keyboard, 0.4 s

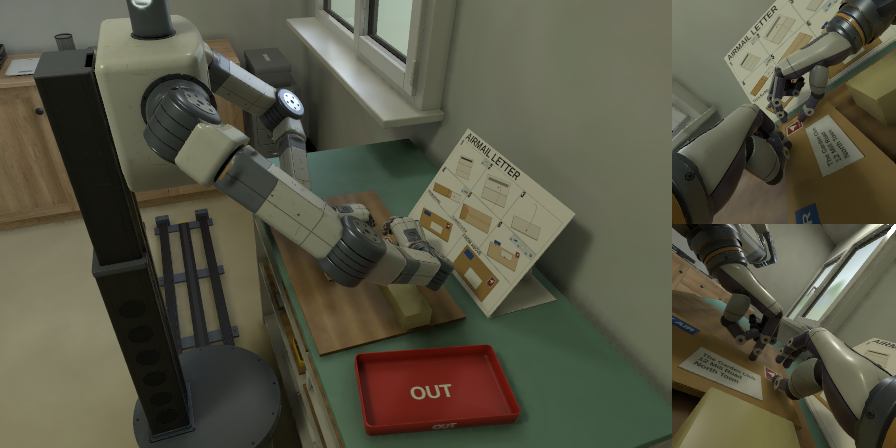R 157 803 1024, -19 72 67, -21 -69 69, 18, tips 15 30 124, 24 64 125, 7 64 126, -10 40 66, -21 39 60. L 99 817 1037, 41 90 14, -84 43 -32, 0, tips 21 -44 80, 17 -49 125, 7 -44 74, -10 -40 66, -23 -38 59. Base. Camera 854, 1 60 80, 100 -2 0

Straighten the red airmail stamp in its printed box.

R> a1 w3 L> index 0 2 0
